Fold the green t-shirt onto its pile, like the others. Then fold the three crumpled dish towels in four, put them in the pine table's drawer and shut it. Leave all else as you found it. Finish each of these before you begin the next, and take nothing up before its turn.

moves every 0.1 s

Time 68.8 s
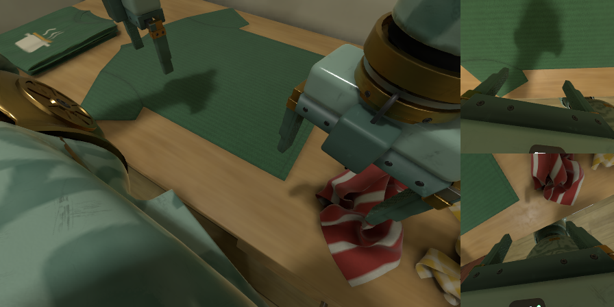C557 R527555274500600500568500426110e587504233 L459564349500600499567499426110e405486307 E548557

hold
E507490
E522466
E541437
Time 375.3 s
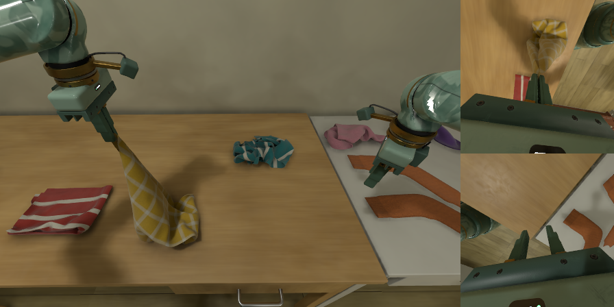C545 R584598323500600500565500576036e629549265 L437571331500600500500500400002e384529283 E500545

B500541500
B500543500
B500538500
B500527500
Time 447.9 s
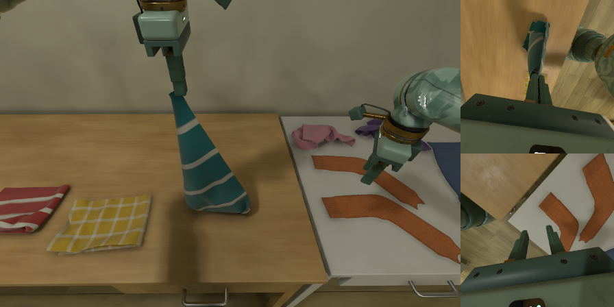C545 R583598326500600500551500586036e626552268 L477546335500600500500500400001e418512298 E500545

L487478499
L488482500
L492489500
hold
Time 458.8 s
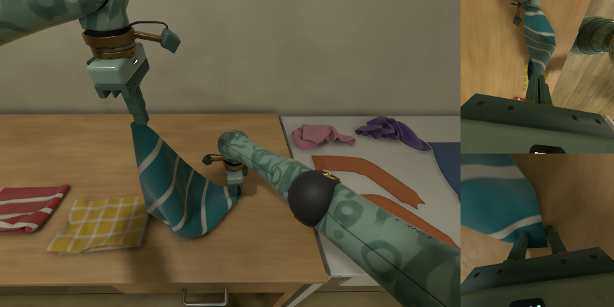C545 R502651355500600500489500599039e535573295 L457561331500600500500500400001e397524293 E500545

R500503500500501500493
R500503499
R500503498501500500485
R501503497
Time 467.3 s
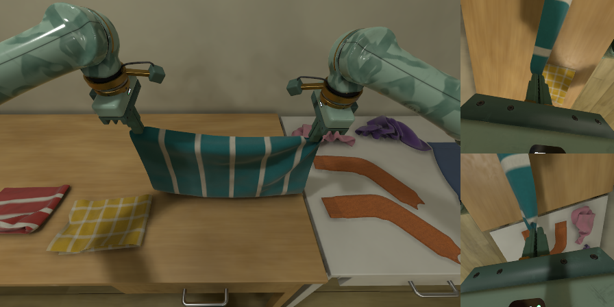C545 R552585343500598522500478598003e607551289 L446578343500598522499522402001e389541289 E500545

R500519464e515512485 L500520464498500500500
R500522464498500500500 L500522464
R500525464496500500500 L500524464497500500500
R500526463495500500500 L500525463496500500500
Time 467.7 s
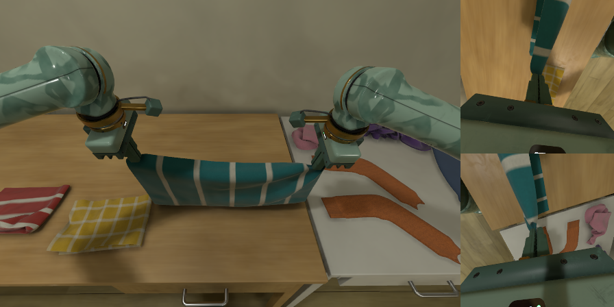C545 R552594328500598519500481598003e614556282 L446587328500598520499520402001e382545283 E500545

R500525464496500500500 L500525464495500500500
R500524465496500500500 L501525465495500500500
R500522467495500500500 L501523467495500500500
R500521470495500500500 L500521470495500500500
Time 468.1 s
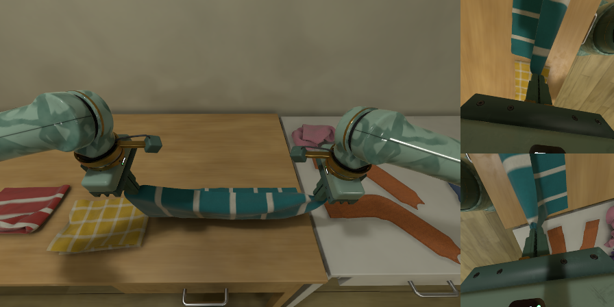C545 R552604313500599514501486599003e618560277 L446598313500599514499514401001e379549278 E500545

R500520472495500500500 L500520471495500500500
R500519473496500500500 L500519472495500500500
R500519473495500500500 L500519473495500500500
R500519474495500500500 L500518475495500500500
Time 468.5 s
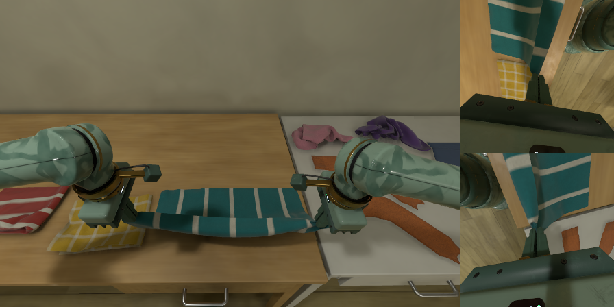C545 R552613301500600507500493600003e620563273 L446606302500600507500507400001e377552275 E500545

R500517476495500500500 L500517477495500500500
R500515479495500500500 L500515479495500500500
R500509487496500500500 L500509486
R500503495
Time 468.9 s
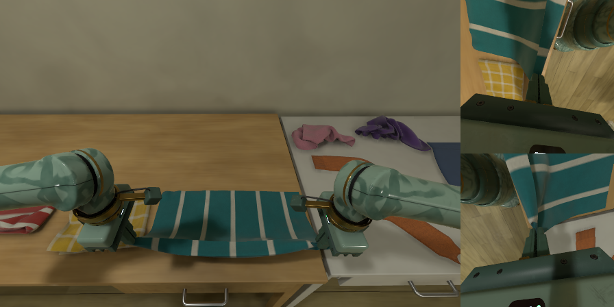C545 R552619293500600500500500600003e620566270 L446612293500600501500501400001e376555273 E500545

L500500499499500500500
L500500500
hold
hold
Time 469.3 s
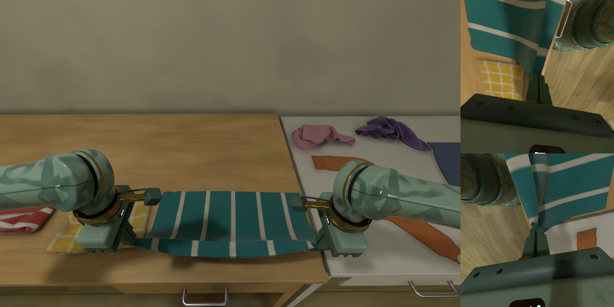C545 R552619293500600500501500600003e620566270 L446613293500600500500500400001e376555273 E500545

hold
hold
R499500500
hold
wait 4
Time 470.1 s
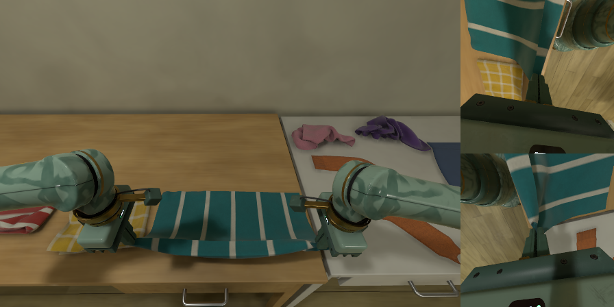C545 R551619293500600500500500600003e620566270 L446613293500600500500500400001e376555273 E500545

R501504517496500500500 L499506520496500500500
R502508534492500500500e488507513 L498512539492500500500
R502511542491500500500 L498515546491500500500
R502512539492500500500 L499515543492500500500
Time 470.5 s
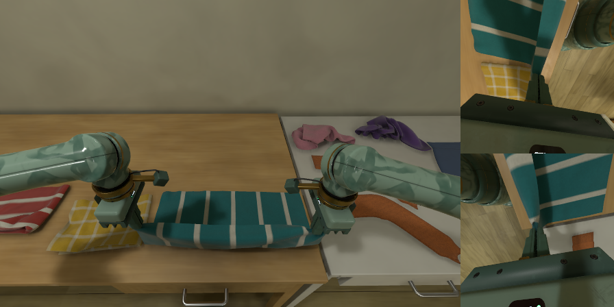C545 R552622304500600490500510600003e616568275 L445617306500600490499490400001e380557278 E500545

R502511533493500500500 L499515537492500500500
R502512530493500500500 L499517533493500500500
R502514528493500500500 L499519530494500500500
R502516526493500500500 L500520527494500500500
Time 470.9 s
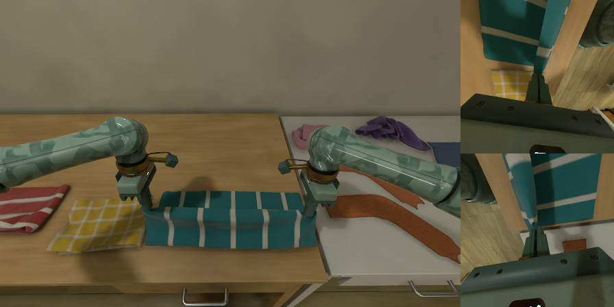C545 R553628318500598478500522598003e607570282 L445624321500598479499479402001e390561286 E500545

R502517523494500500500 L500521523494500500500
R502518521495500500500 L500522521494500500500
R501518519496500500500 L499522520496500500500
R501517518498500499500 L500520519498500500500
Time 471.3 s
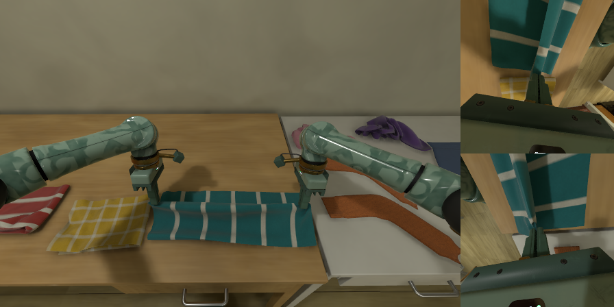C545 R553635327499595470500530595003e598573287 L445633330500595470499470405001e400566292 E500545

R501516517499500499500 L500518517
R501514515 L499517516500500501500
R501513514 L499515516
R501513514 L500514516
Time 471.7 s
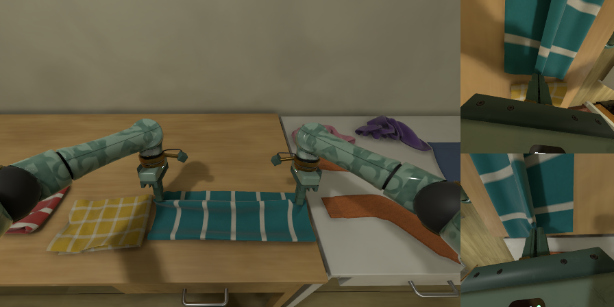C545 R554642334500595468500532595003e590576291 L445641337500595468500468405001e409570295 E500545

R500512513 L500514515502500500500
R500511512502500500500 L500513514
R500510511 L499511513
R500509509502500500500 L500509511502500501500
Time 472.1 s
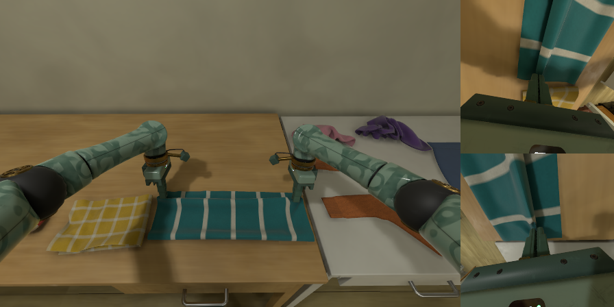C545 R554647340499595469500531595003e583577293 L445646344500595469500469405001e418572297 E500545

R500505506 L500505507
hold
hold
hold
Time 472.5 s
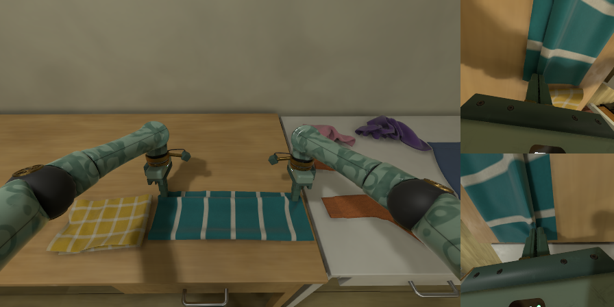C545 R553648342499596471500529596003e582578293 L445648345499596471500471404001e420573297 E500545

R501500500 L500500500
R502500504502500499500 L501500504502500500500
R503499507504500499510 L502500507504500500510
R503499506505500500506 L501499507505500500507
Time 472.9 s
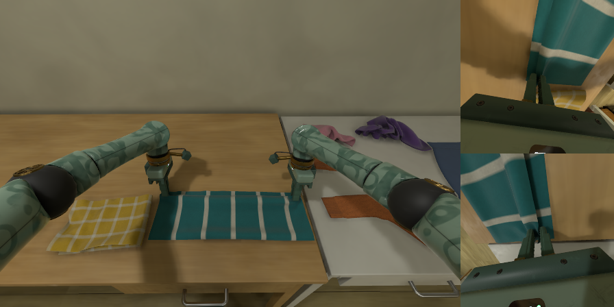C545 R554648344500597474501526597013e582577293 L446648347499597474500474403011e420572298 E500545

R502499504505500500506 L500499504505500500513
R500499502505499500500 L500499502505500500500
R499499501506500500517 L500499501506500500506
R500499502506500500500 L500499502506500500500
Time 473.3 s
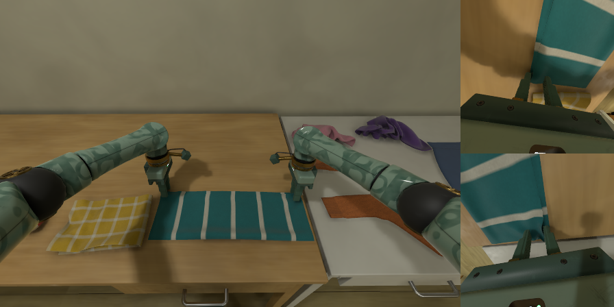C545 R554648345500598482501518598026e586578291 L446648349500598482500482402026e416572296 E500545

R500499503506500500500 L500499502506500500500
R501500507508500500500 L500500505507500500500
R501500511509500500500 L500501508509500500500
R502501516510500500500 L500501510511500500500
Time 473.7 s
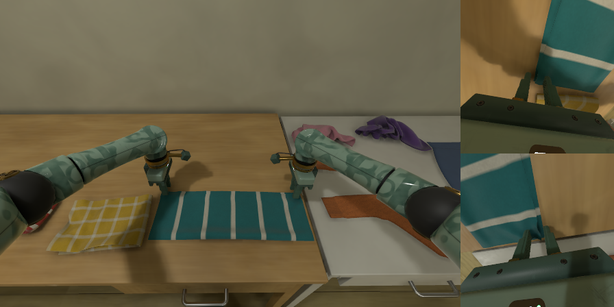C545 R555648349500600493500507600026e589579290 L446648351499600493500493400026e412573295 E500545

R502501519511500500500 L500501512511501500500
R502501517510500500500 L500501511510501500500
R501499513508500500500 L500499508508500500500
R501496507506500500500 L500495504505500500500
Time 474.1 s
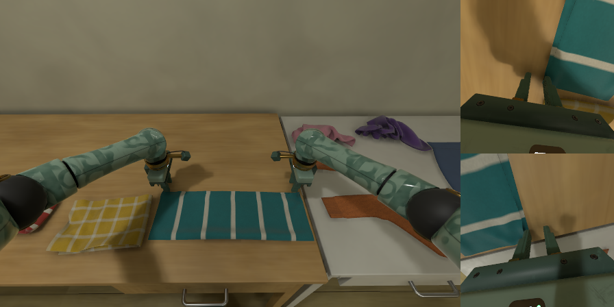C545 R555648355500600505501495600026e589579289 L446648355500600506499506400026e409573293 E500545

R500491502504500500505 L500491501503500500505
R500484499 L500484500503500500500
R500477499502500500505 L500477499502500500505
R500471499 L500471499
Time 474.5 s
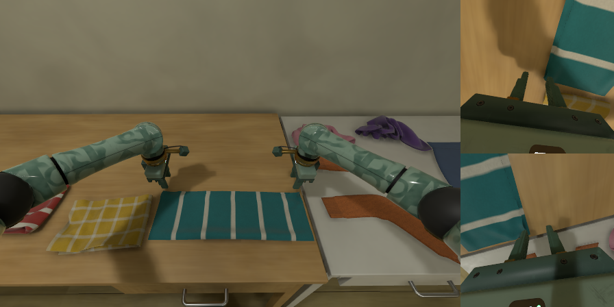C545 R555641355500599510501490599036e593577288 L446640356500599510499510401036e405571292 E500545

R500470498 L500471498501500500500
R500480498 L499481498
R500493499500500500500 L500493498
hold
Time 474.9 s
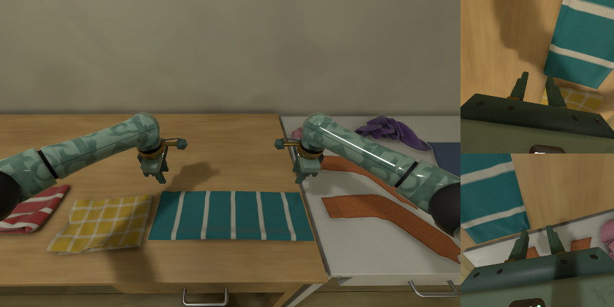C545 R556634355500599511501489599036e596574289 L446634355500599511499511401036e402567292 E500545

hold
hold
B500507500
B501520500
